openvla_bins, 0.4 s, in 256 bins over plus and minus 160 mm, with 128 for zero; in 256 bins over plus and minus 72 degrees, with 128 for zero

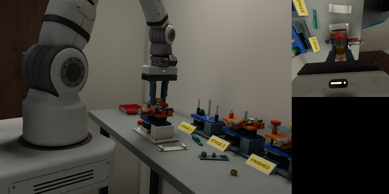R 41 14 1060, -6 98 19, -89 4 -46, 29. Base. Camera 349, 5 -98 -20

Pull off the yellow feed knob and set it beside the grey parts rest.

128 127 128 128 128 128 46 128 128 128
